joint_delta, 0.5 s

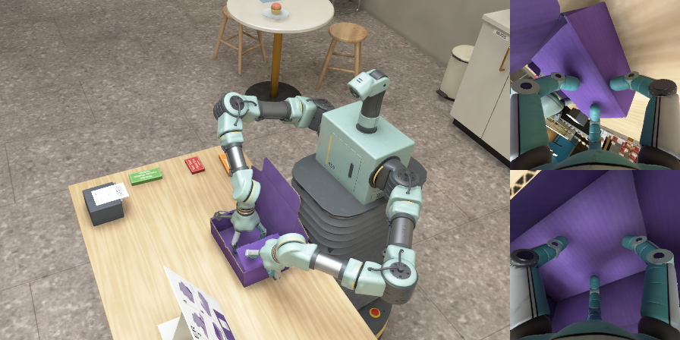R joints 111 10 -124 101 -91 69 33, 458 -27 819, -1 -1 -100, -89 -46 1, 88, tips 0 -53 147, 46 26 148, -44 24 148. L joints 91 48 -92 106 -87 71 119, 473 113 885, -3 -58 -81, 4 81 -59, 48, tips 0 32 133, 28 -16 133, -27 -16 133. Torso joints 255. Base. Camera 1046 906 2127, -41 -62 -67, -85 52 4

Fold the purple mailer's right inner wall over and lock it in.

R490500494506484482522501t500500500i498498501m497497501 L565395400493353580603502t500500500i501499501m498499501
